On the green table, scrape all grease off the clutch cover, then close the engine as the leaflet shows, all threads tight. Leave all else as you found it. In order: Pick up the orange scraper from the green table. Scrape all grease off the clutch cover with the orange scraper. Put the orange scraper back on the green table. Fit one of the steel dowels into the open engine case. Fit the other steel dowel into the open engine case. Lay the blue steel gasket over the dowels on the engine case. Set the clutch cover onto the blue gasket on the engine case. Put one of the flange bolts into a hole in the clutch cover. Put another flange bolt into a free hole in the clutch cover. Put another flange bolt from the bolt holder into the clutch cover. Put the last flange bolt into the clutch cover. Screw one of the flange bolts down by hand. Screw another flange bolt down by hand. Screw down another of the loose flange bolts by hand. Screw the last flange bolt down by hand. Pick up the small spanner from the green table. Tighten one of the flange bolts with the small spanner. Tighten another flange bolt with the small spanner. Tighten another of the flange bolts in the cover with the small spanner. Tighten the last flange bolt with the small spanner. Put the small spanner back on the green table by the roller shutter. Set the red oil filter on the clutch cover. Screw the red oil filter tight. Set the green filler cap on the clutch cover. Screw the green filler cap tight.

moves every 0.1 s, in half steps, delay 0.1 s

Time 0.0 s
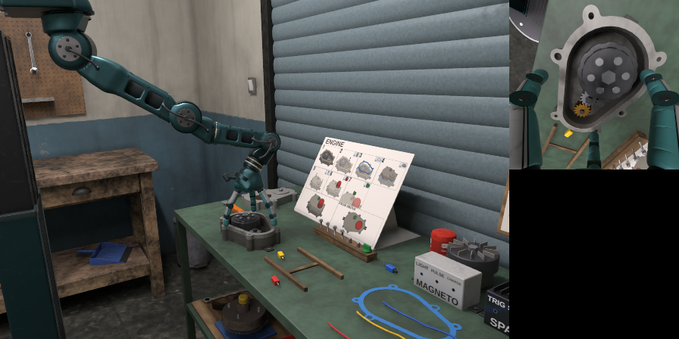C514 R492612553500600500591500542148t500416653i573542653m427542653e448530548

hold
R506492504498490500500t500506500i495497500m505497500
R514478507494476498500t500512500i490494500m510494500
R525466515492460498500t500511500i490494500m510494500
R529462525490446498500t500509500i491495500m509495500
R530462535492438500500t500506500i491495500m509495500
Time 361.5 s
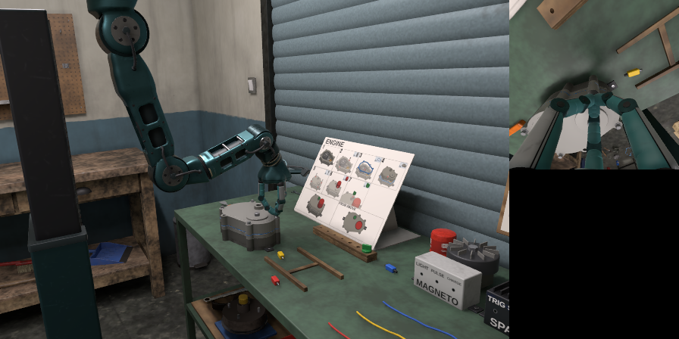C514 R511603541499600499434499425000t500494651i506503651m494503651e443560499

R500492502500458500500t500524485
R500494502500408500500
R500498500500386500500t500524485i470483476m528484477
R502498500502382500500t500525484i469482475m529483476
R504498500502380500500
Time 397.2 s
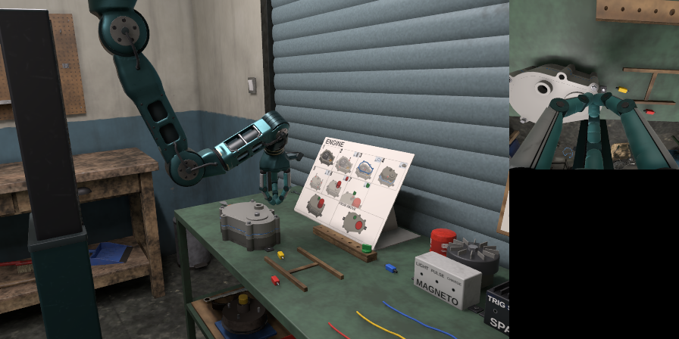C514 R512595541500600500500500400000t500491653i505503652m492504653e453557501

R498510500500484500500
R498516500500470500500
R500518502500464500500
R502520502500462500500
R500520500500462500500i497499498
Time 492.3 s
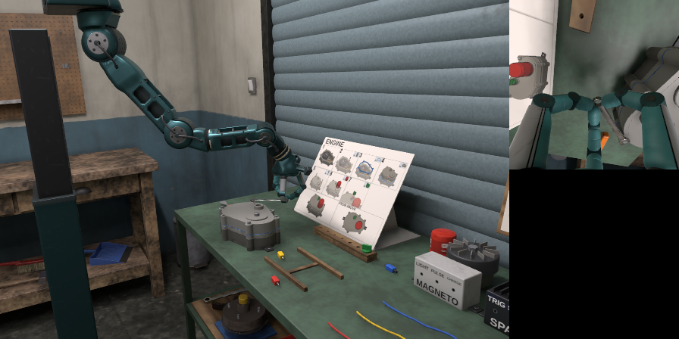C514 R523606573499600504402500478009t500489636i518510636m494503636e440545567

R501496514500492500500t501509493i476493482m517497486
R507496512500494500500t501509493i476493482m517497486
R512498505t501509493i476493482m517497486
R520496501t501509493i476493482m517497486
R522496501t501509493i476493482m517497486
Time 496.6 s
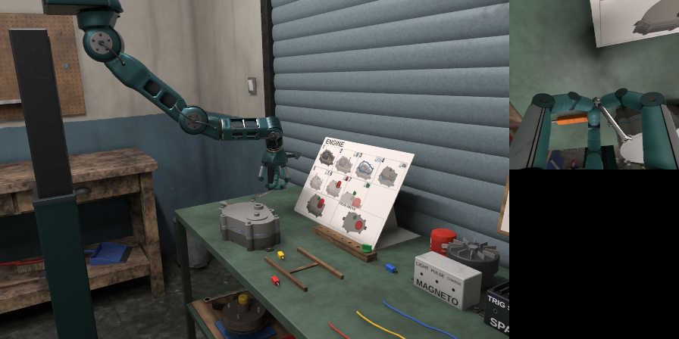C514 R513606607494600500478498402009t500489636i518510636m494504637e449536578

R498498490i479495486m514498489
R496500492t501506496i479495487m514498489
R496500494t501507495i478494485m515497487
R498500494t501508493i476493482m517495485
Rt501506496i480496487m514498489
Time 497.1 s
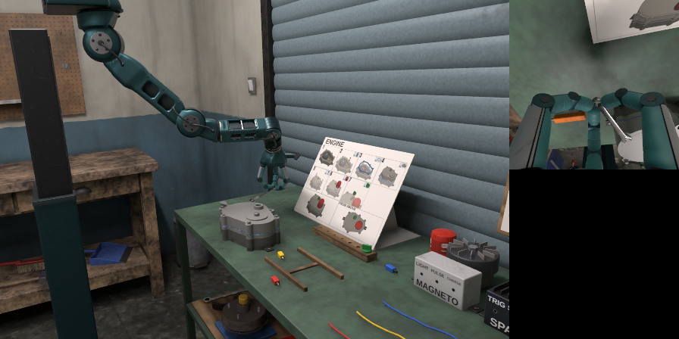C514 R512606605494600500478498402009t500489636i518510636m494504637e447538577

Rt501506495i480496487m514497488
Rt501508494i478494485m516496486
Rt501509493i475492481m518495484
Rt501510492i475492481m518494483
R504502494t501510493i477494484m518494484
R510502490500502500500t501510492i477494484m518494483
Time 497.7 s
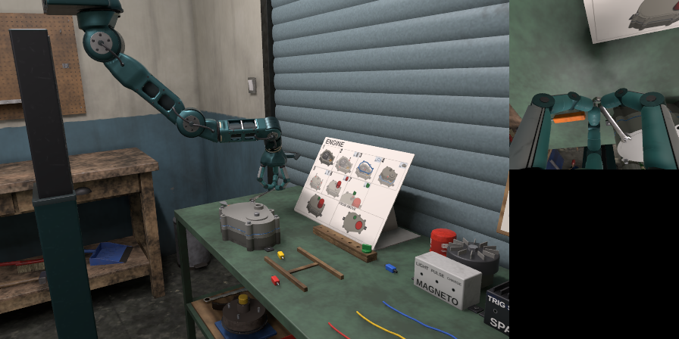C514 R512606605494600500478498402009t500489635i518510636m494504636e447538577

R517502483500514500500t501510493i477494484m518494483
R525504477500526500500t501510492i477494484m518495483
R527502471500532498500t501510493i477494484m518495484
R525500469500534498500t501510493i477494484m518495484
R522500467498534498500t501510493i477494484m518495484
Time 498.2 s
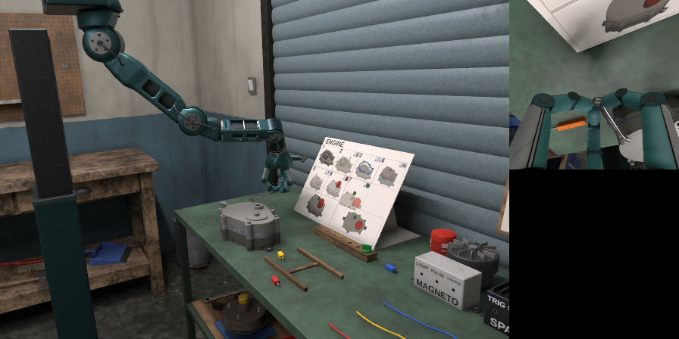C514 R517607600494600501459499409009t500489636i518510636m494503636e449536575

R520500467498532500500t501510492i476493483m518495483
R518500465500532500500t501510493i476493483m518495484
R516498467500530498500t501510492i476494483m518495483
R509498478500518498500t501510493i477494484m518495484
Rt501510493i477494484m518495484
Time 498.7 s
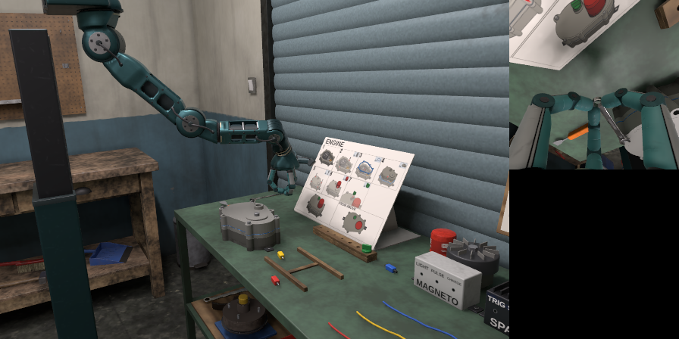C514 R522607592495600503434498425009t500489635i518510636m494503636e448537572

Rt501510492i476494483m518495483
Rt501510493i476493483m518495484
R504500494498502500500t501510492i476494483m518495483
R507500480498516500500t501510493i477494484m518495484
R510500465498528498500t501510493i477494484m518495484
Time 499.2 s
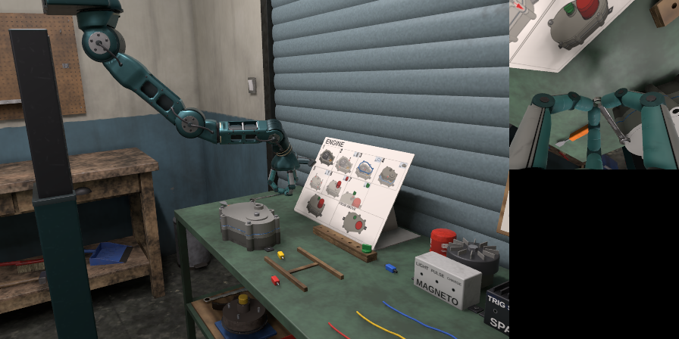C514 R522607591495600502431498427009t500489635i518510636m494503636e448538571

R510500459500536498500t501510493i476493483m518495484
R508498458500538500500t501510493i476493483m518495484
R504498456500536500500t501510493i476493483m518495484
R502500460498532498500t501510493i476493483m518495484
R501500474498520498500t501510492i476494483m518495483
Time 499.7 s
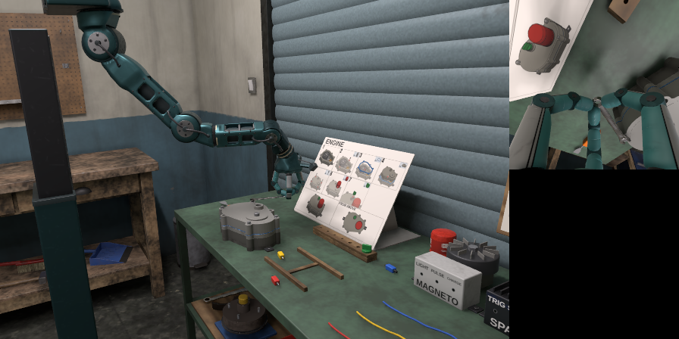C514 R524606582496600504412499453009t500489636i518510636m494503636e445540569

R501500488t501509493i476493483m518495484
Rt501509493i476493483m518495484
Rt501509493i476493483m518495484
R502500492500502500500t501509493i476493483m518495484
R499500480500512500500t501509493i476493483m518495484
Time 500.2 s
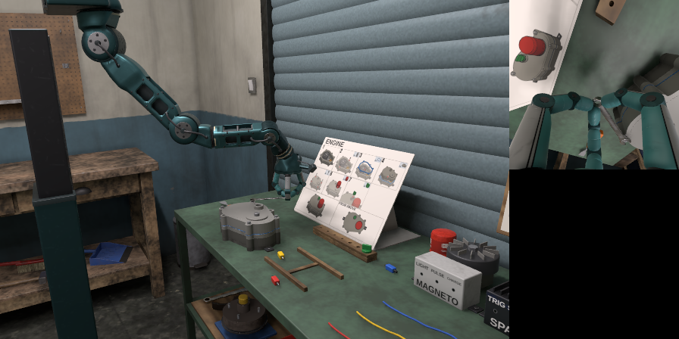C514 R524607580497600504409499459009t500489636i518510636m494503636e444542568

R496498468498522500500t501509493i476493483m518495484
R496498464498526500500t501509493i476493483m518495484
R494500466498526500500t501509493i476493483m518495484
R497500476t501509493i476493483m519495484
Rt501509493i476493483m518495484
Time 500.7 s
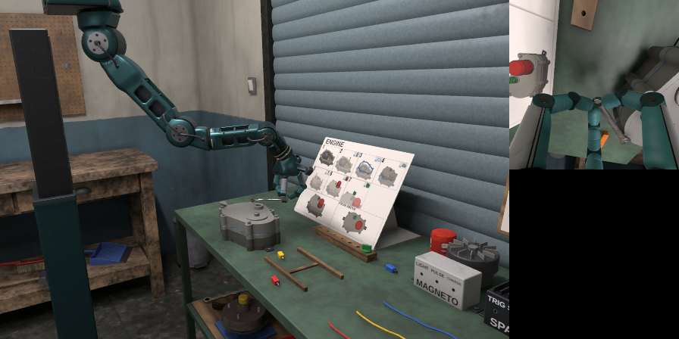C514 R523606574498600505402499478009t500489636i518510636m494503636e441544567

R500500492498500500500t501509493i476493483m519495484
Rt501509493i476493483m519495484
Rt501509493i476493483m519495484
R500500494500498500500t501509493i476493483m519495484
R502498500500496500500t501509493i476493483m519495484
R504496506500492500500t501509493i476493483m519495484
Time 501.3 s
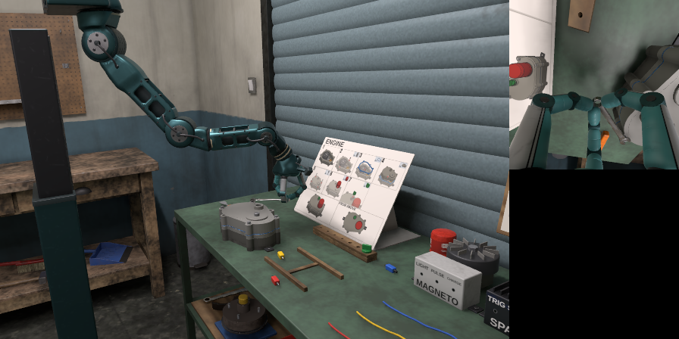C514 R523606574497600505402499479009t500489636i518510636m494503636e441544567

R510496506t501509493i476494483m519495484
R518498501t501509493i476494483m519495483
R526496499t501509493i476493483m519495484
R528494499t501509493i476493483m519495484
R524494499t501509493i476494483m519495483
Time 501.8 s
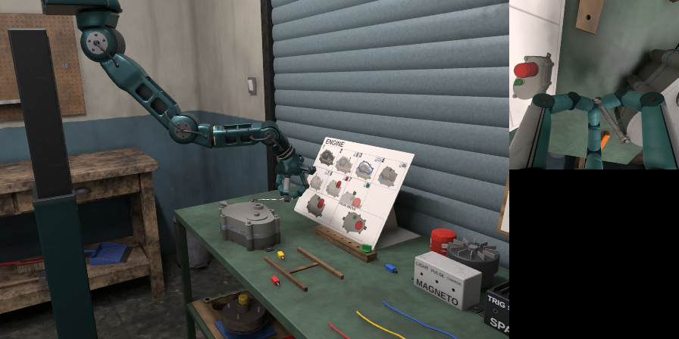C514 R526606574498600504403499476009t500489636i518510636m494503636e444541567

R514496505500494500500t501509493i476494483m519495483
R507496528500478498500t501509493i476494483m519495483
R502496550500462498500t501509493i476494483m519495483
R499498558500456500500t501509493i476494483m519495483
R495500558500454500500t501509493i476494483m519495483
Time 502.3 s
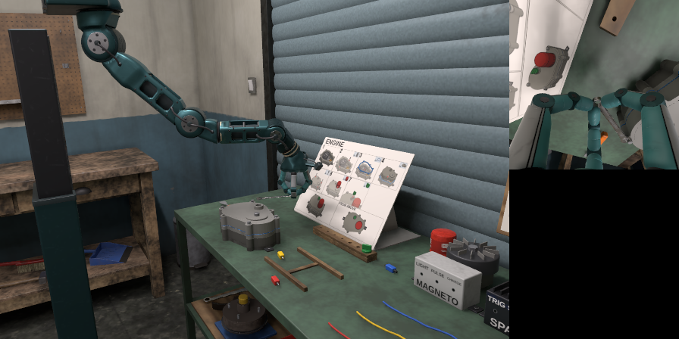C514 R529605581497600504409499458009t500489636i518510636m494503636e449537568

R491500557500454500500t501509493i477494484m519495483
R487500555502454500500t501509493i477494484m519495483
R481498553502456502500t501509493i477494484m519495483
R474498551500456502500t501509493i477494484m519495483
R470498550500454500500t501509493i477494484m519495483
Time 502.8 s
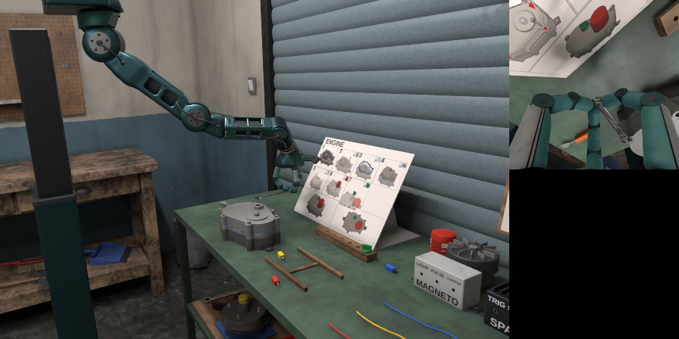C514 R525605596495600502435499424009t500489636i518510636m494503636e452533573

R468500548502454500500t501509493i477494484m519495483
R464500544500454500500t501509493i477494484m519495483
R464500536500460502500t501509493i477494484m519495483
R477500521500476502500t501509493i477494484m519495483
R492500506t501509493i477494484m519495483
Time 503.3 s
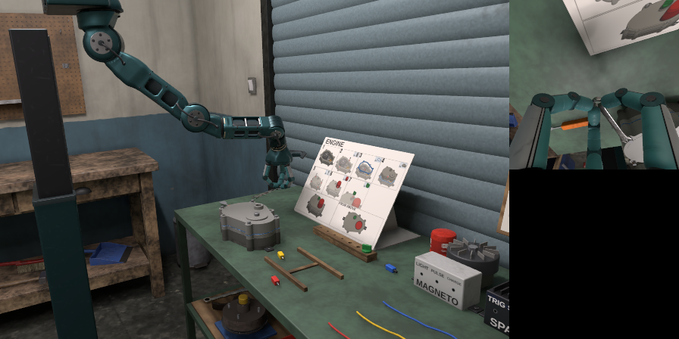C514 R517605608495600500471499404009t500489636i518510636m494503636e451534578

Rt501509493i477494484m519495483
Rt501509493i477494484m519495483
Rt501509493i477494484m519495483
Rt501509493i477494484m519495483
Rt501509493i477494484m519495483
Rt501509493i477494484m519495483
R496500502500496500500t501509493i477494484m519495483
